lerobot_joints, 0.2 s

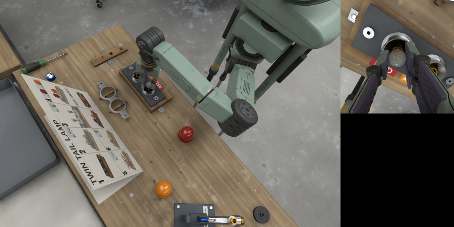R joints -32 109 71 114 65 99 -114, 578 -200 945, 0 0 -100, 45 -89 0, 23. Torso joints 576. Camera 917 151 1714, -37 -23 -90, -71 69 11
{"j1.pos": -32.1, "j2.pos": 108.9, "j3.pos": 70.9, "j4.pos": 114.1, "j5.pos": 64.8, "j6.pos": 98.8, "j7.pos": -113.7, "grip.pos": 19, "t1.pos": 576.5}

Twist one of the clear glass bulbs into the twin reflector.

{"j1.pos": -31.0, "j2.pos": 105.7, "j3.pos": 69.3, "j4.pos": 114.4, "j5.pos": 66.9, "j6.pos": 101.6, "j7.pos": -88.2, "grip.pos": 11, "t1.pos": 576.5}
